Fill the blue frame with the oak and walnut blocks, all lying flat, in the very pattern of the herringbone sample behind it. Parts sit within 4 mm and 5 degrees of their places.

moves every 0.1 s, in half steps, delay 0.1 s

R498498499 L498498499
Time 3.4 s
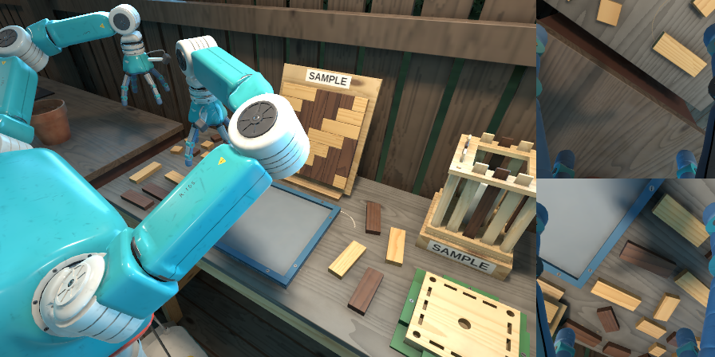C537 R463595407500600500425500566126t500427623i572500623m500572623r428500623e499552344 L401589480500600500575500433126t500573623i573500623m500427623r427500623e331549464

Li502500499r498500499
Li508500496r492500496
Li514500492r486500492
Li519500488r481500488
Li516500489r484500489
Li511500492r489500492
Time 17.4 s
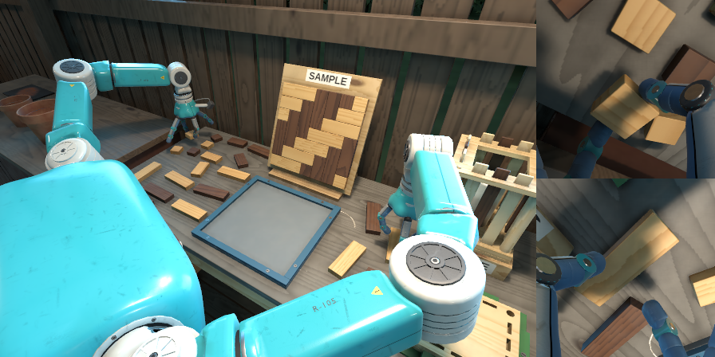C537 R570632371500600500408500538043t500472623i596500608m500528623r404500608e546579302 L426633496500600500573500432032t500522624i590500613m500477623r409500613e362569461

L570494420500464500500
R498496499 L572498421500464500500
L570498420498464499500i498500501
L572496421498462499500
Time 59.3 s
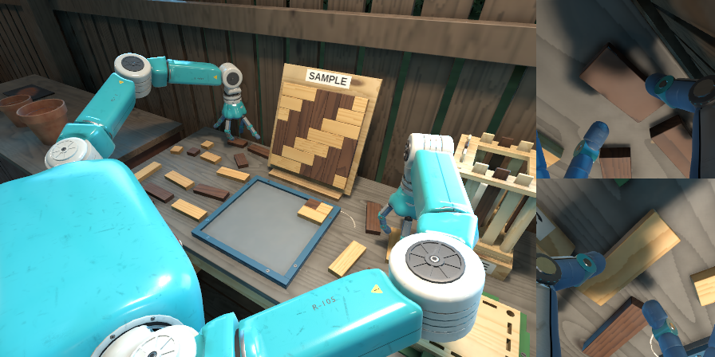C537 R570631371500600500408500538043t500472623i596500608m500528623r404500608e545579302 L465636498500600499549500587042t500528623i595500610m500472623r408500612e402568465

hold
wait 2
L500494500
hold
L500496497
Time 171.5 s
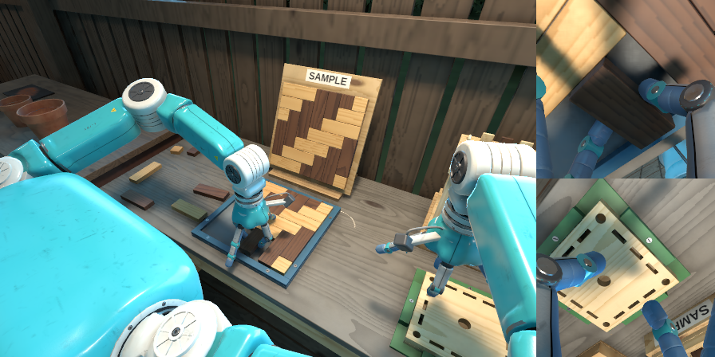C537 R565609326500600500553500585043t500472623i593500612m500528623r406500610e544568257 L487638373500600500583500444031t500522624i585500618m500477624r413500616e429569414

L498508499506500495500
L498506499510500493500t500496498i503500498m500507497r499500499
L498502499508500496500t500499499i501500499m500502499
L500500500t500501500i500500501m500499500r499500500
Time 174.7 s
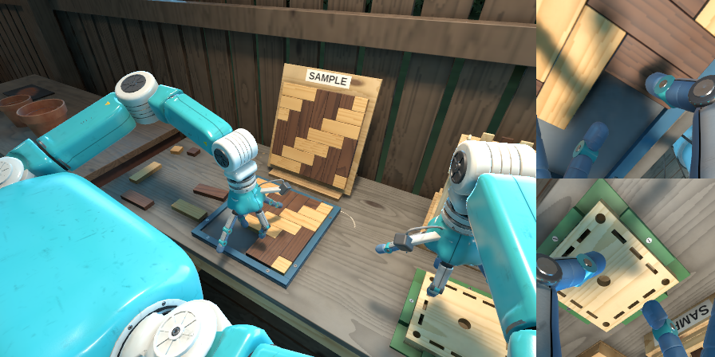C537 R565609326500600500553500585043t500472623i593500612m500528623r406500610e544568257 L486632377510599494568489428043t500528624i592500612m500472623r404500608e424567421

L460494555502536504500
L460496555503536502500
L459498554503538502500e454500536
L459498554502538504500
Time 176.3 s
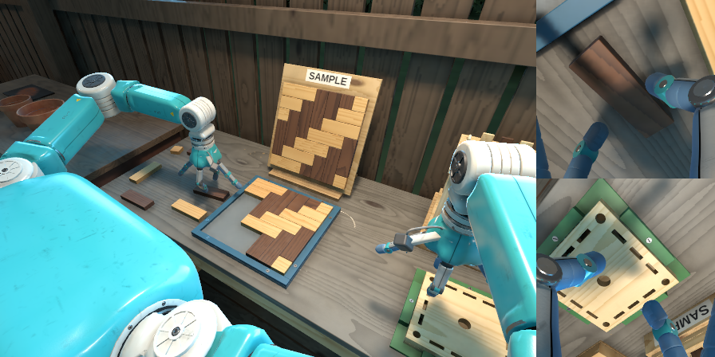C537 R565609326500600500553500585043t500472623i593500612m500528623r406500610e544568257 L453634424500600499465499406043t500528624i592500612m500472623r404500608e385575446

hold
hold
hold
L500520500500498500500e502506501
L502542501t500497499m500503500e506514502
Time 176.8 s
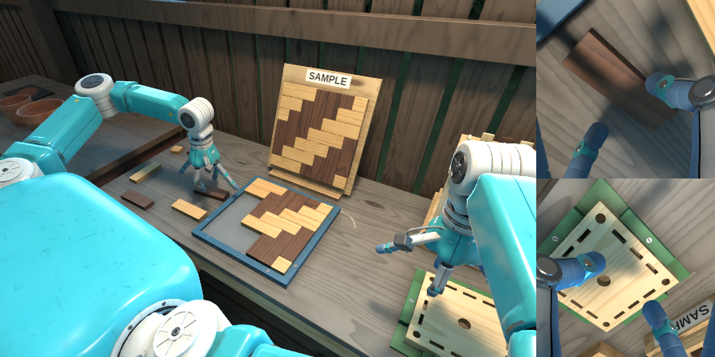C537 R565609326500600500553500585043t500472623i593500612m500528623r406500610e544568257 L452635426500600500459500409043t500528624i592500612m500472623r404500608e383575447

L502540501500498500500t500495499i503500497m500505499r501500501
L500524500t500498500i504500496m500502500r499500500
L500510497t500497499i504500497m500504499r501500501
Lt500501500i503500497m500500501r499500500
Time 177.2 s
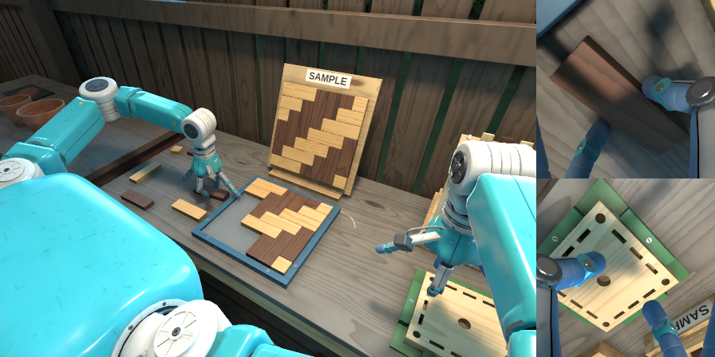C537 R565609326500600500553500585043t500472623i593500612m500528623r406500610e544568257 L453643426500600500460500408036t500525623i592500612m500475623r404500608e384578447

L498498499i504500497
Lt500497501m500503501r499500499
Lm500505500
Lt500495500m500506500
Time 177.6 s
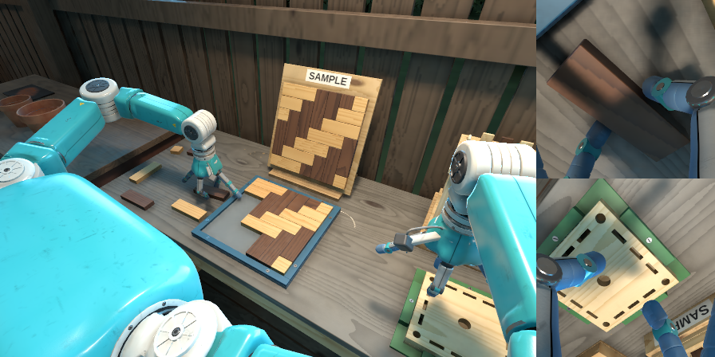C537 R565609326500600500553500585043t500472623i593500612m500528623r406500610e544568257 L453643426500600500460500408036t500525623i596500609m500475623r404500609e384578447

Lt500498499m500503499
Lt500495497i497500503m500508496r503500503
Li495500504r505500504
L498494499t500494498m500509497r505500504
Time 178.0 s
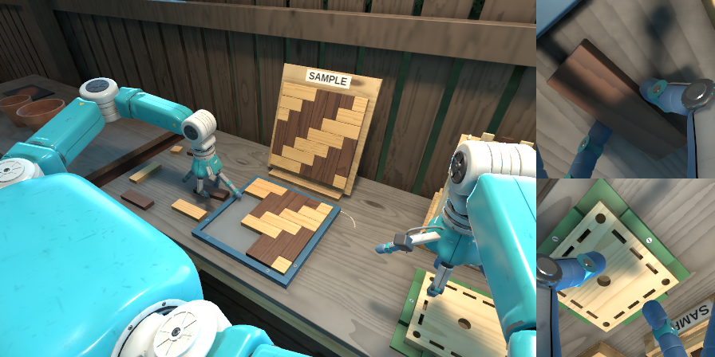C537 R565609326500600500553500585043t500472623i593500612m500528623r406500610e544568257 L453643426500600500460500408031t500523623i595500609m500478623r405500609e384578447

L498478499i495500504r505500504
L500464497500498500500i495500504m500508498r505500504
L504466495500484500500i495500504r505500504
L509474491500470500500
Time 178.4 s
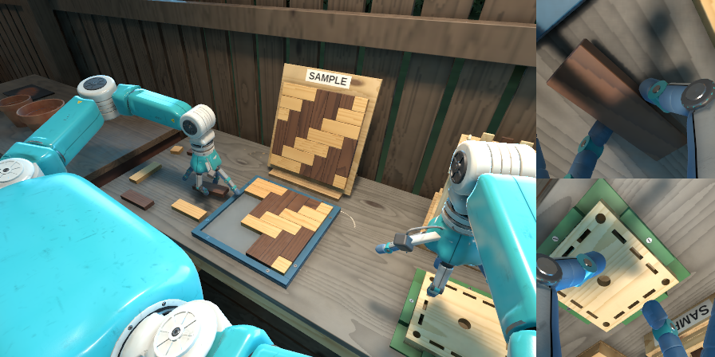C537 R565609326500600500553500585043t500472623i593500612m500528623r406500610e544568257 L453639426500600500462500407031t500522623i590500614m500478624r411500614e384577447

L514476488500464500500
L518476486500464500500r500500499
L520476482500464500500
L521478481500464500500r500500499
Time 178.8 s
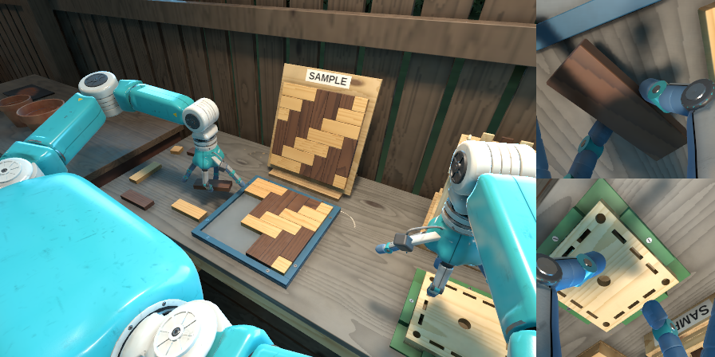C537 R565609326500600500553500585043t500472623i593500612m500528623r406500610e544568257 L456634423500600499488499401031t500522623i587500616m500478624r414500616e387574446

L522482479501464498500r503500502
L524486478501464498500
L524492478500464500500
L525496479500464500500
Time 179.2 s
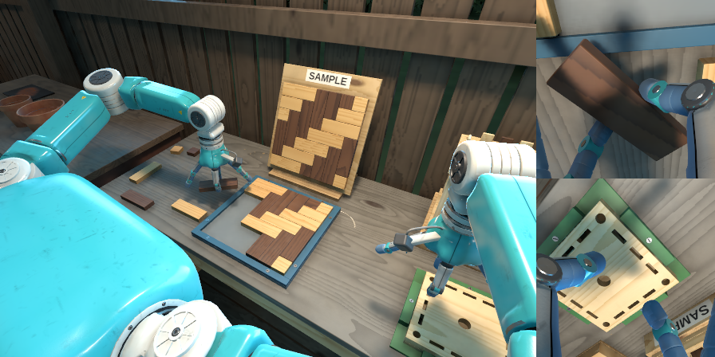C537 R565609326500600500553500585043t500472623i593500612m500528623r406500610e544568257 L462631418500600500519500402031t500522623i587500616m500478624r416500618e394571443

L526500477500464500500
L525500476500464500500
L525502476501464498500e530488482
L525502479501464498500e527488483
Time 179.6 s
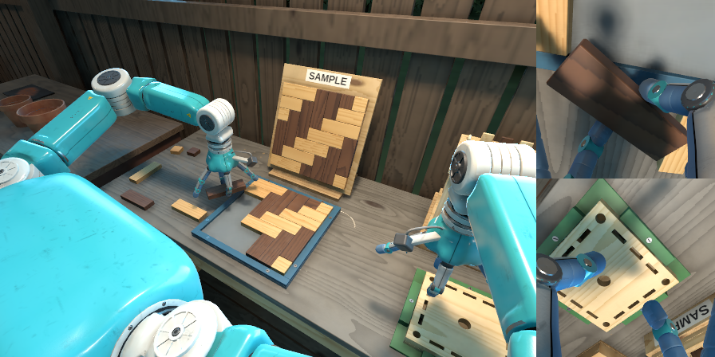C537 R565609326500600500553500585043t500472623i593500612m500528623r406500610e544568257 L467632414500600500542500409031t500522623i587500616m500478624r417500618e399571440

L525502479500464500500e529498484
L525504479500464500500
L524504478500464500500
L522500479501464498500
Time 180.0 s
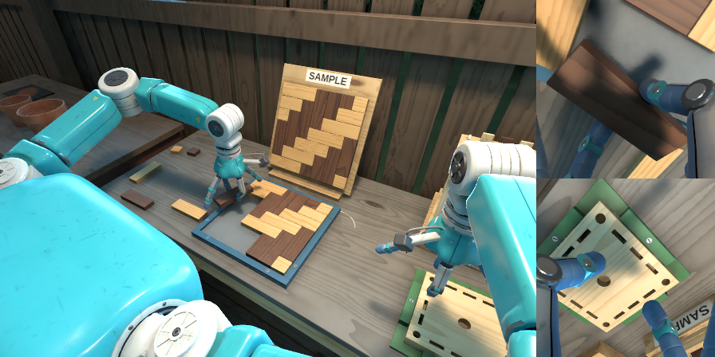C537 R565609326500600500553500585043t500472623i593500612m500528623r406500610e544568257 L473633409500600500565500424031t500522623i587500616m500478624r417500618e406569437

L517498483501464498500
L511498488500466500500
L506498492500480500500
L502498497
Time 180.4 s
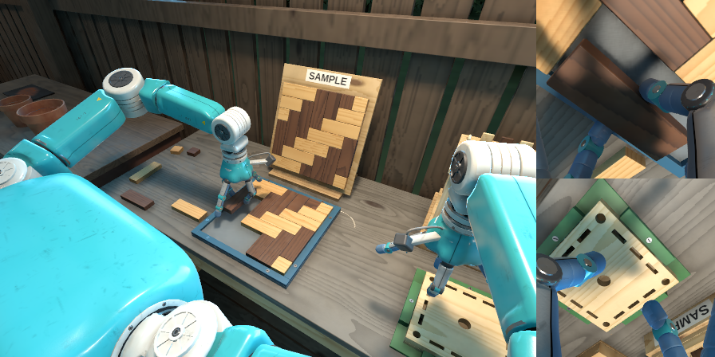C537 R565609326500600500553500585043t500472623i593500612m500528623r406500610e544568257 L477633406500600500583500444031t500522623i587500616m500478624r417500618e410569433

hold
L497498500498500499500
hold
L498496499500500500500
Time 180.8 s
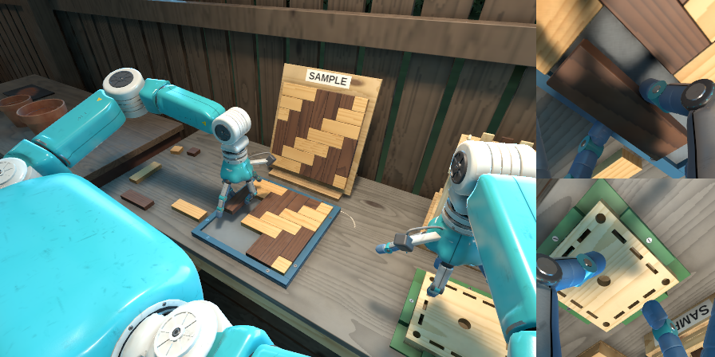C537 R565609326500600500553500585043t500472623i593500612m500528623r406500610e544568257 L477633406500600499583499444031t500522623i587500616m500478624r417500618e410569433

L500500497
L501516498
L500530500
L500528503
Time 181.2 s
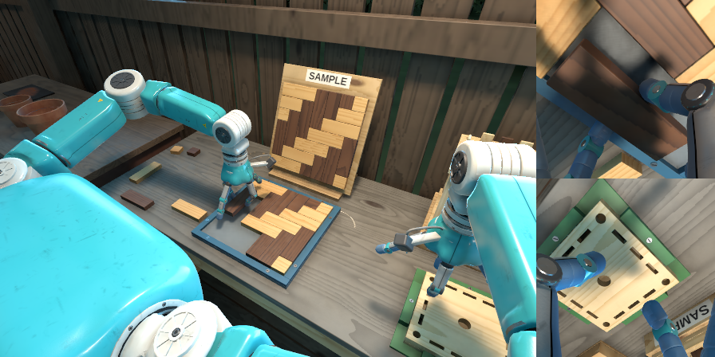C537 R565609326500600500553500585043t500472623i593500612m500528623r406500610e544568257 L477636406500600499583500444031t500522623i587500616m500478624r417500618e411570434

L502518504503500500500
L502510501508500496500
L500506497510500493500t500496499m500507498
L498500499509500494500t500499499m500502499
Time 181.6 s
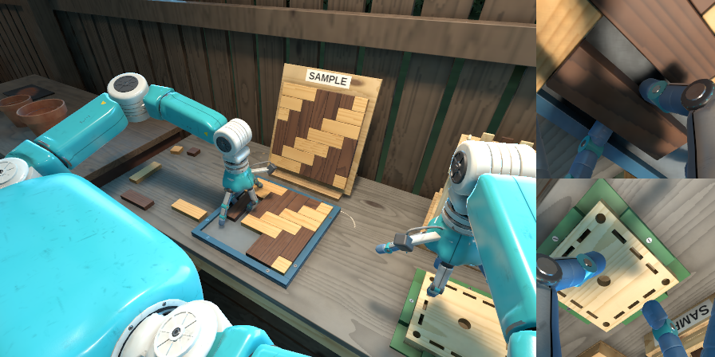C537 R565609326500600500553500585043t500472623i593500612m500528623r406500610e544568257 L477640407502600503583500444031t500522623i587500616m500478624r417500618e411572434

L498498499t500501500m500499500
Lt500502500m500498500
Lt500503500m500496500
Lt500504500m500496500
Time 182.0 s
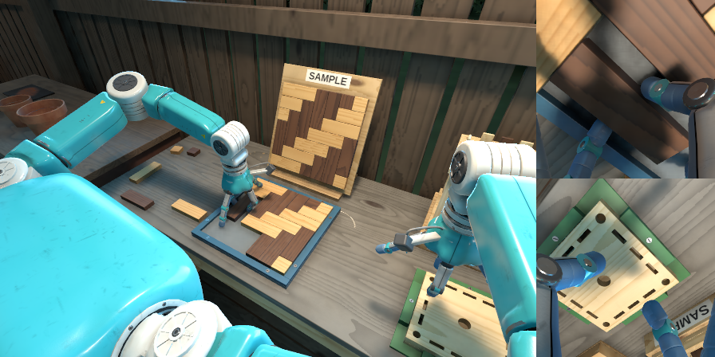C537 R565609326500600500553500585043t500472623i593500612m500528623r406500610e544568257 L477641407504600506583500444035t500524623i587500616m500476624r417500618e411571433

Li504500497m500496500r494500496
Li507500495r491500493
Li507500494r490500492
Li506500495m500499499r492500494
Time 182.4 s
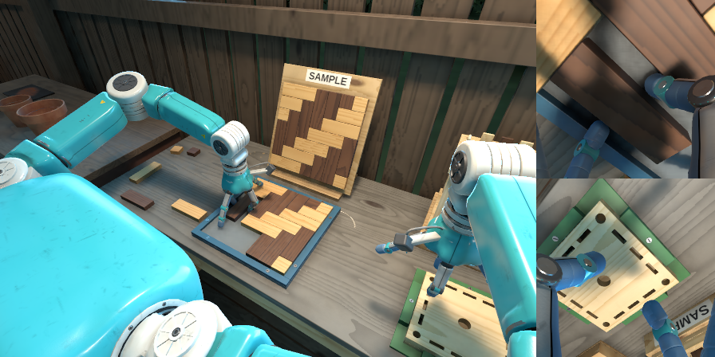C537 R565609326500600500553500585043t500472623i593500612m500528623r406500610e544568257 L477641407504600506583500444042t500528623i592500612m500472624r410500613e411571433

L498496499498500499500m500500499r496500497
L496490499493500490500r498500498
L496486499485500479500i503500497r498500499
L498486499485500477500
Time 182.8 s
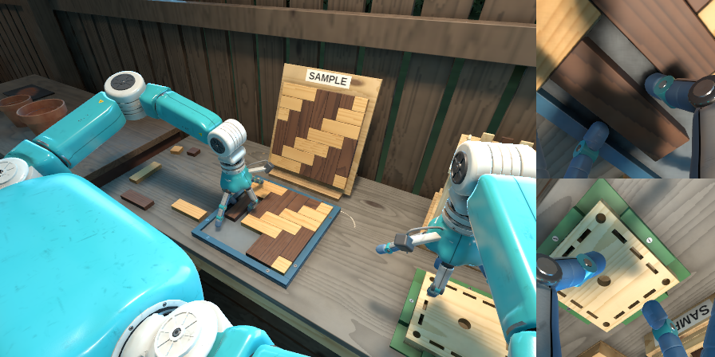C537 R565609326500600500553500585043t500472623i593500612m500528623r406500610e544568257 L477640407509600502583494444042t500528623i594500610m500472623r406500610e409571435

L504488495488500479500i502500498
L514494488492500487500
L522496484i502500498
L521498485
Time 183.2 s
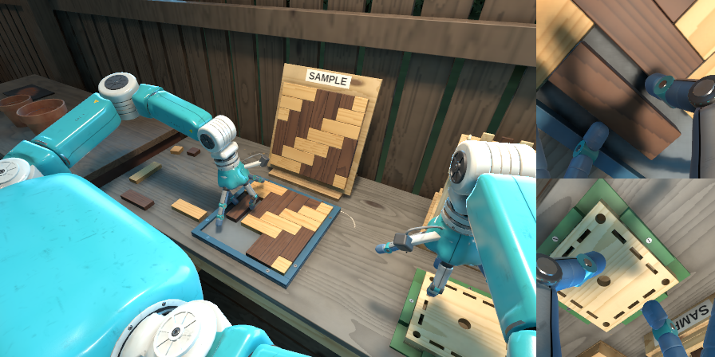C537 R565609326500600500553500585043t500472623i593500612m500528623r406500610e544568257 L479638405522597494581479445042t500528623i594500611m500472623r404500608e403573439

L511498491
L505496496
L501496498i502500498
hold
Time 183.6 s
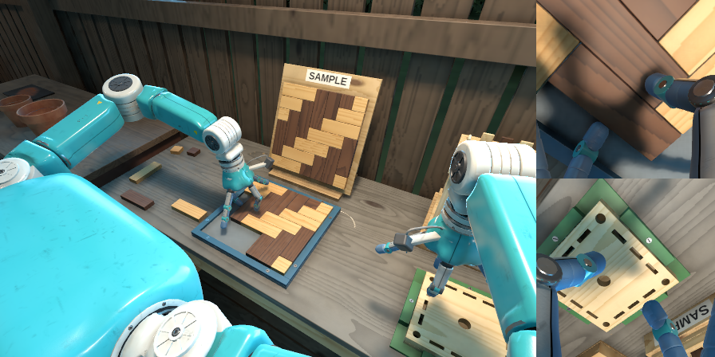C537 R565609326500600500553500585043t500472623i593500612m500528623r406500610e544568257 L482638403521598494581479446043t500528623i593500612m500471623r404500609e406573438

hold
L496484502503500510500i502500498
L491472506506500516500i504500496m500501500
L479468519503496512500
L465470539501492506500e467476511
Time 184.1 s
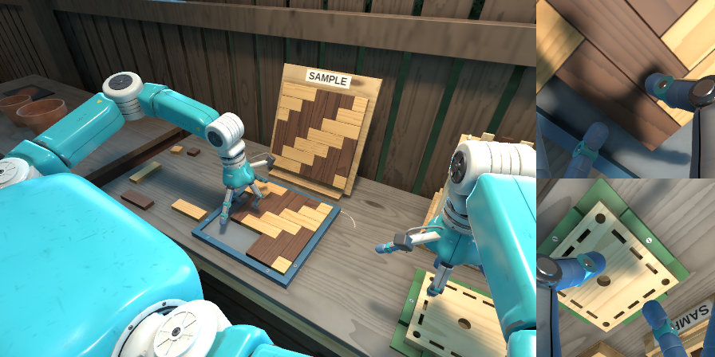C537 R565609326500600500553500585043t500472623i593500612m500528623r406500610e544568257 L481635404515599496582485445043t500528623i591500613m500471623r404500609e408571436

L447476563500492503500
L432484577501492506500
L428494583501492506500
L428496583500492503500
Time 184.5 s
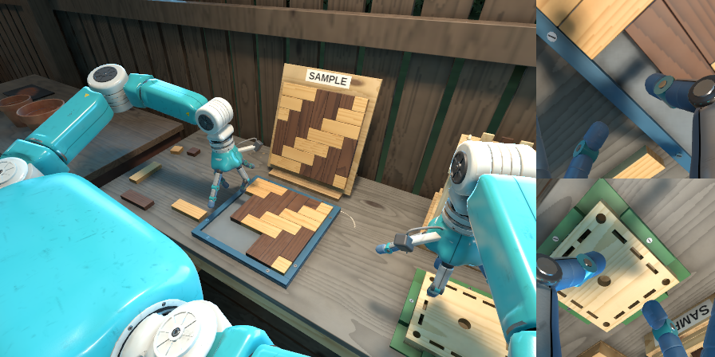C537 R565609326500600500553500585043t500472623i593500612m500528623r406500610e544568257 L470631417511599498586489450042t500528623i592500612m500472623r404500609e396568441

L428496583500492503500
L428496583501492506500
L429498582501492506500
L429498585500490503500e429500506
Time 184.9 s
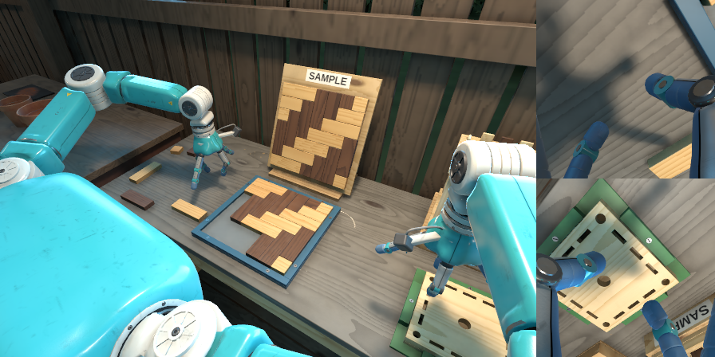C537 R565609326500600500553500585043t500472623i593500612m500528623r406500610e544568257 L454631436509600499589491456042t500528623i592500612m500472623r404500609e378569446

L429496585500490503500
L428496583499492504500
L429498582501492506500
L429498585502492504500
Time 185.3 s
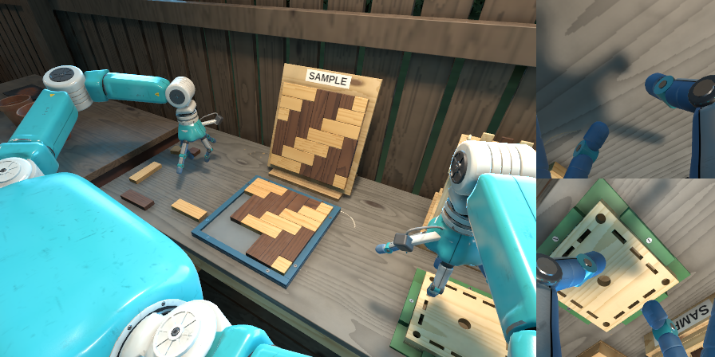C537 R565609326500600501553500585043t500472623i593500612m500528623r406500610e544568257 L438631455506600499592494462042t500528623i592500612m500472623r404500609e363570447

L429496585500492503500
L430498583500492503500
L433506580501492506500e474506496
L439512572501492506500e484506498
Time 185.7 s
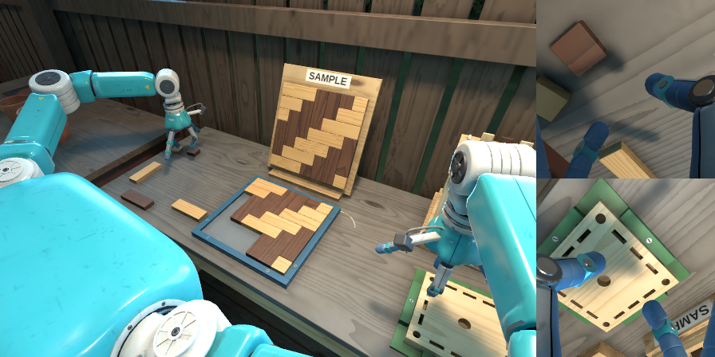C537 R565609326500600500553500585043t500472623i593500612m500528623r406500610e544568257 L421631476503600500595497468042t500528623i592500612m500472623r404500609e353572446

L452514557500492503500e492508501
L465514541500492503500
L482506522
hold
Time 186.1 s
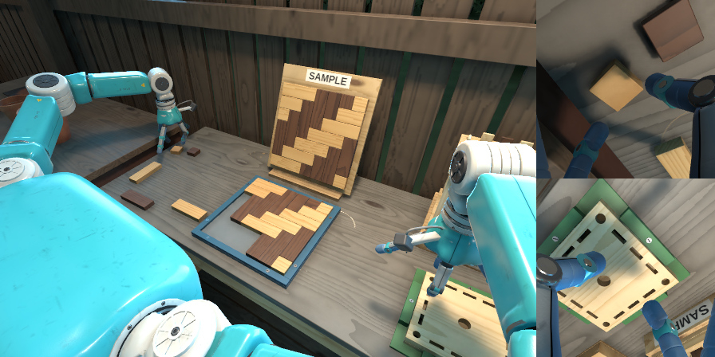C537 R565609326500600500553500585043t500472623i593500612m500528623r406500610e544567257 L411635487500600499597500474042t500528623i592500612m500472623r404500609e351574447

hold
L498520496500498500500
L498542496500496500500t500499500
L498540496t500495498i503500497m500506498r501500501
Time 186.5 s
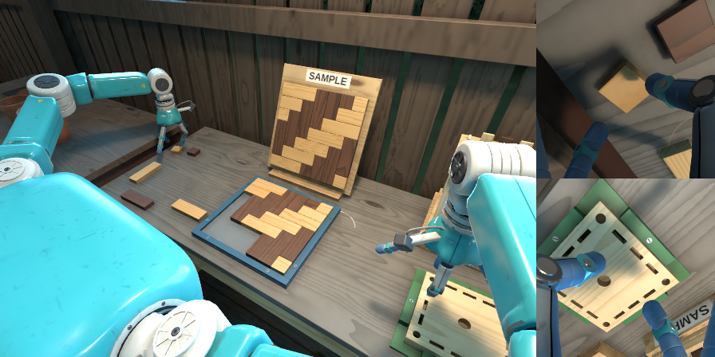C537 R565609326500600500553500585043t500472623i593500612m500528623r406500610e544567257 L411636487500600500597500474042t500528623i592500612m500472623r404500609e351575447

L500524497t500498500i504500496m500502500r500500499
L498510499t500496499i504500497m500505499r501500501
Lt500501501m500498501r499500499
Li502500498m500499501
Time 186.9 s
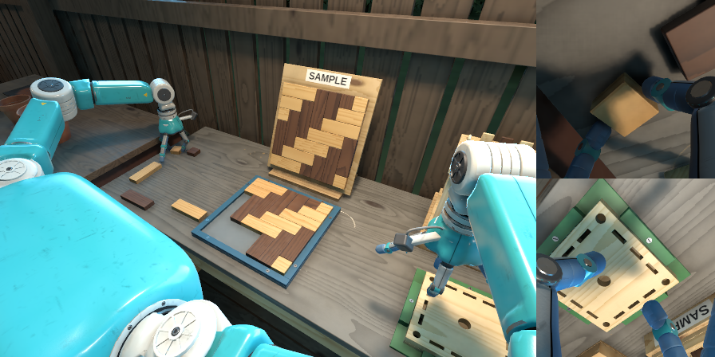C537 R565609326500600500553500585043t500472623i593500612m500528623r406500610e544567257 L410643487500600500597500476036t500525623i592500612m500475622r405500609e351577447

Lt500497501i502500498m500502501
Lt500495500m500504500
Lt500494500m500505500r499500499
Lt500498499m500502499
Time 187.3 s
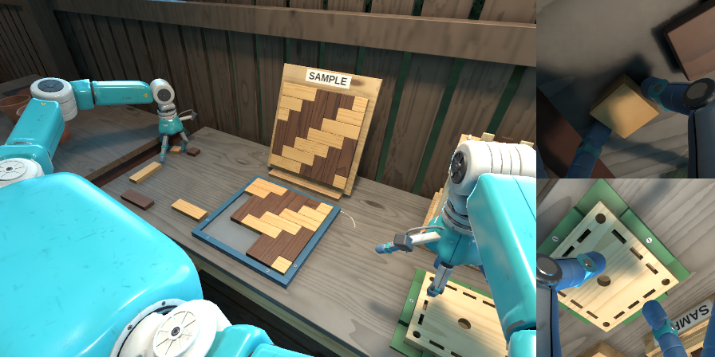C537 R565609326500600500553500585043t500472623i593500612m500528623r406500610e544567257 L410643487500600500597500476033t500522624i595500609m500476623r405500610e351577447

Lt500496498i499500501m500507497r500500499
Lt500495498i495500504m500508497r502500502
L500494500t500494498m500508497r504500503
L500478500i495500504r503500503
L502462497500498500500i495500504r503500502
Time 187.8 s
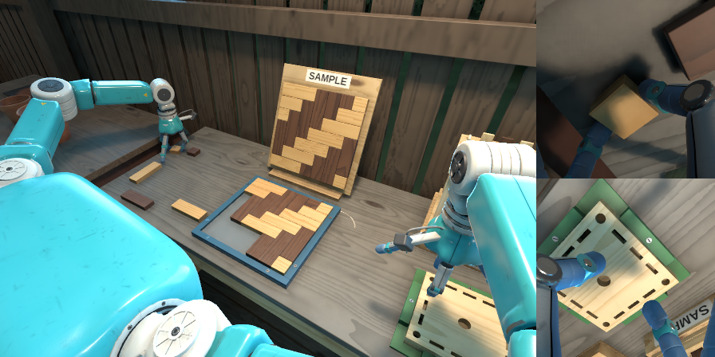C537 R565609326500600500553500585043t500472623i593500612m500528623r406500610e544567257 L410643487500600499597500476031t500522623i592500612m500477623r409500613e351577447

L512454484500486500500i495500504r504500503
L525454469500474500500i494500504
L542462449502468501500i496500502r504500502
L556472432502468501500
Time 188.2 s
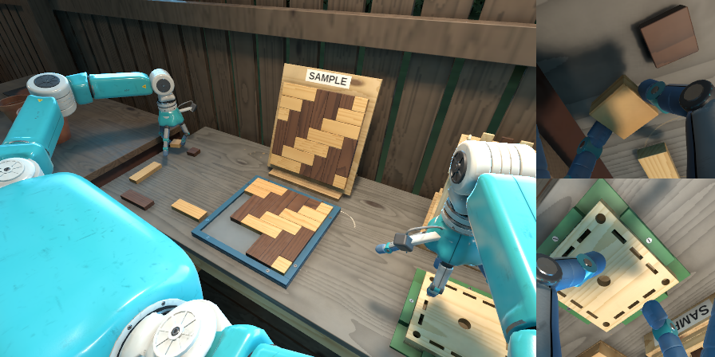C537 R565609326500600500553500585043t500472623i593500612m500528623r406500610e544567257 L415633483500600500599500489031t500522623i586500616m500477623r412500615e352574447

L563484422500468500500i498500501r502500501e530482499
L565494421500468500500i498500501r503500502e537482500
L565498421500468500500
L566496422500468500500
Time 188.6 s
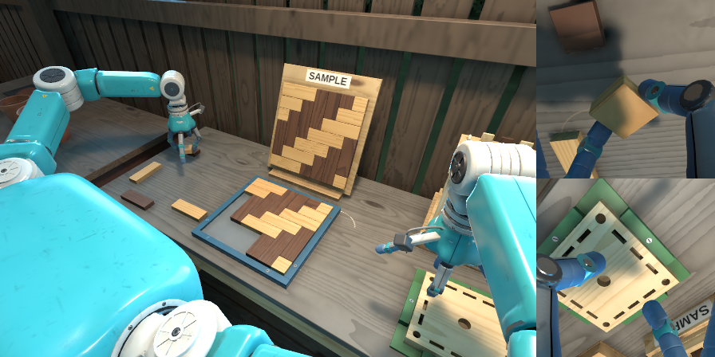C537 R565609326500600500553500585043t500472623i593500612m500528623r406500610e544568257 L429631466500600500599500513031t500522623i583500618m500477623r416500617e358570446

L566496422500468500500
L566498422498468499500
L566498422498468499500
L566498422500466500500e568482488
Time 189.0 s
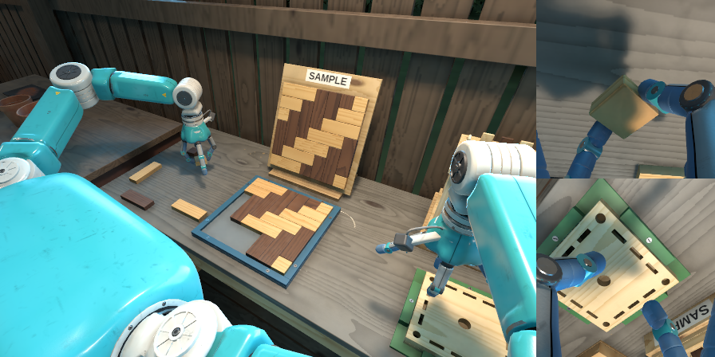C537 R565609326500600500553500585043t500472623i593500612m500528623r406500610e544568257 L444631449500600500593500536031t500522623i583500618m500477623r417500618e370568446

L566498422500466500500e571484484
L565498421501468498500
L565498421501468498500
L566498422500468500500
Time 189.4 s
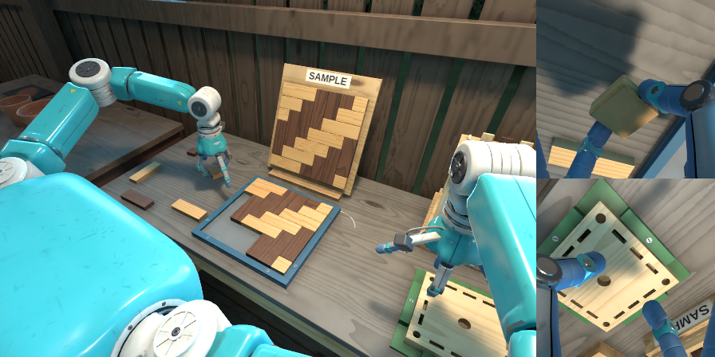C537 R565609326500600500553500585043t500472623i593500612m500528623r406500610e544568257 L459631432500600500581500558031t500521623i583500618m500477623r418500618e386565443

L564502425500468500500
L559508432500466500500
L544508446500466500500
L530506462498470499500
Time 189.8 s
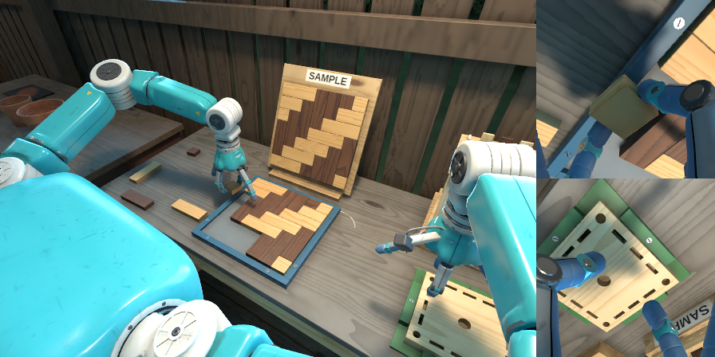C537 R565609326500600500553500585043t500472623i593500612m500528623r406500610e544568257 L472633416499600500564501577031t500521623i583500618m500477623r418500618e403564436

L514500481500482497500
L505498494
hold
hold
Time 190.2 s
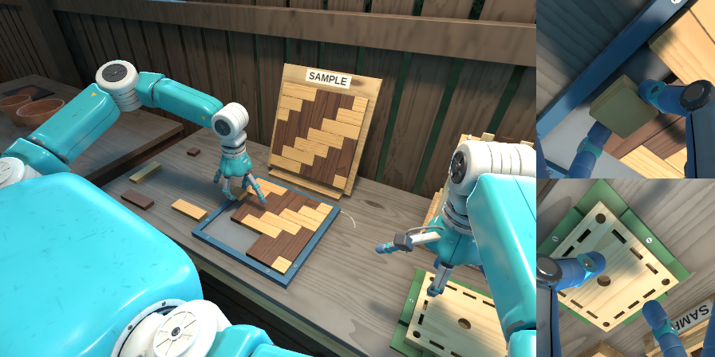C537 R565609326500600500553500585043t500472623i593500612m500528623r406500610e544568257 L475634412500600499555500583031t500521623i583500618m500477623r418500618e407564434

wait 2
L501512498
L503526500
L504522498499498502500
L502510497
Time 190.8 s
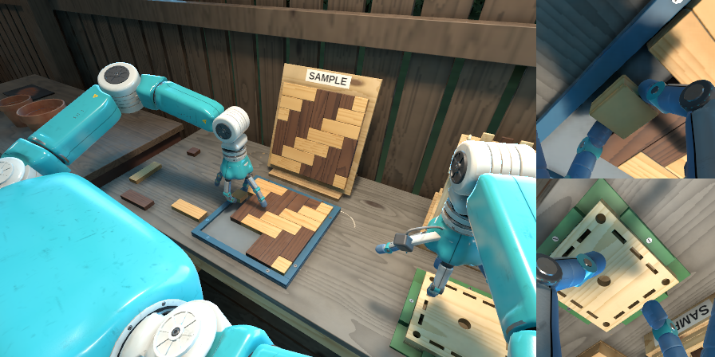C537 R565609326500600500553500585043t500472623i593500612m500528623r406500610e544568257 L476637412500600499556500583031t500521623i583500618m500477623r418500618e408566434

L502508497
L500510497
L498508499497502493500
L498506499494500488500t500496498m500505498
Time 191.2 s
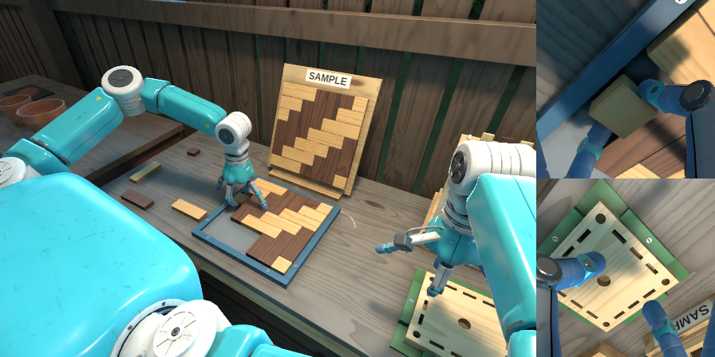C537 R565609326500600500553500585043t500472623i593500612m500528623r406500610e544568257 L476640412500600499555501584031t500521623i583500618m500477623r417500618e409568434

L498504499494500491500t500499500m500502500
Lt500501500m500499500
Lt500502500m500498500
Lt500503500m500497500
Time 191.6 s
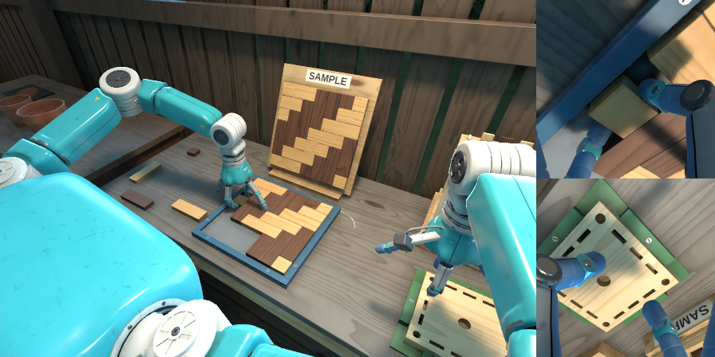C537 R565609326500600500553500585043t500472623i593500612m500528623r406500610e544568257 L476641412506600495555501584033t500522624i583500618m500476623r417500618e406569436

Lt500504500m500496500
Lm500497500
Lm500499500
hold
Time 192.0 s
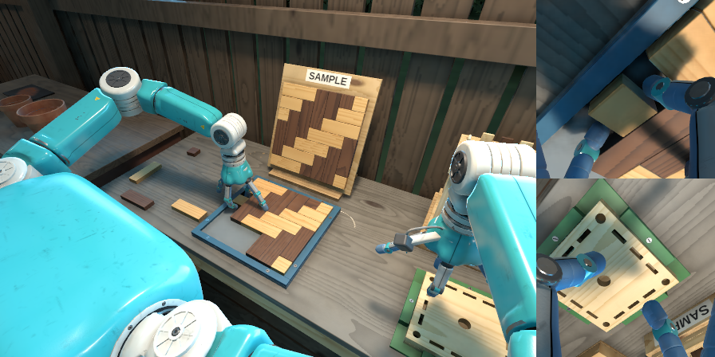C537 R565609326500600500553500585043t500472623i593500612m500528623r406500610e544568257 L476641412506600495555501583041t500527624i583500618m500472623r417500618e406569436

hold
L498496499501500498500
L497490498510500493500e495476494
L496486499519500487500e493464490
L497486500523500485500t500502500i507500496r494500496e491468491
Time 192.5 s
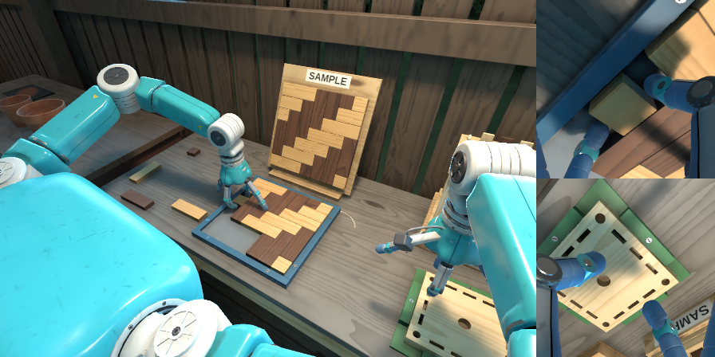C537 R565609326500600500553500585043t500472623i593500612m500528623r406500610e544568257 L476640412510600501555494583041t500527624i583500618m500472623r417500618e406567436

L502490504521500488500i510500494r490500493
L509494514513500492500i511500493r489500492
L515496521i507500494r492500494
L513498519r495500496
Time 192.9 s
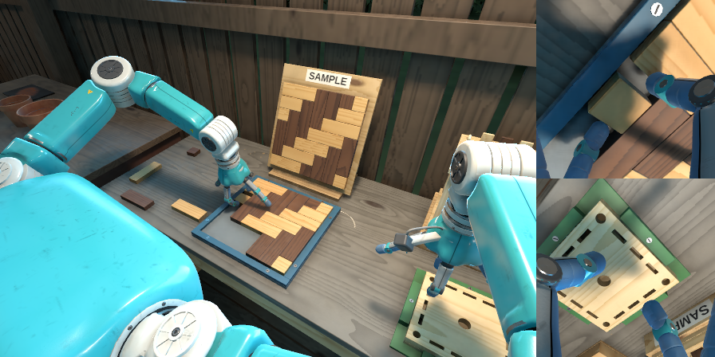C537 R565609326500600500553500585043t500472623i593500612m500528623r406500610e544568257 L478638415517598513554480582043t500529624i593500611m500472623r408500612e405562434

L509498511i503500497
hold
Li503500497r499500499
Li503500497
hold
L498494499499500502500t500499499m500500499
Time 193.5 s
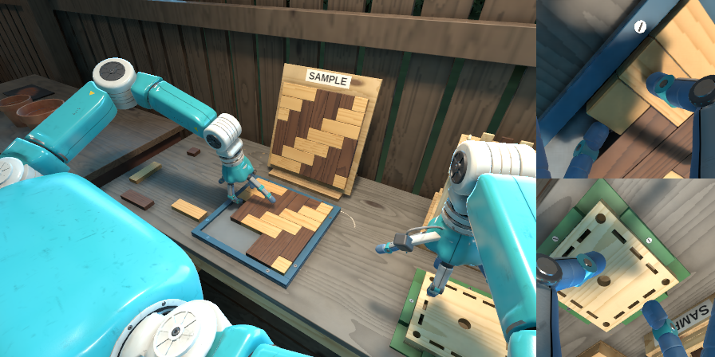C537 R565609326500600500553500585043t500472623i593500612m500528623r406500610e544568257 L479638417517598513554480582043t500529624i592500612m500472623r404500609e406563434

L497484498495500506500i505500495
L495474494492500511500
L479470492492502511500
L459474492493502510500i503500497
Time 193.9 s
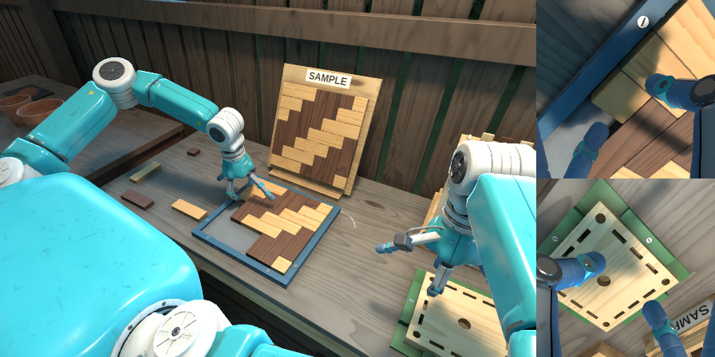C537 R565609326500600500553500585043t500472623i593500612m500528623r406500610e544568257 L478635416511599509555486582042t500528623i593500611m500472623r404500609e406563434

L437478492494502508500i503500497m500500501
L424486489494502508500
L419500489494504508500
L421512490494504508500
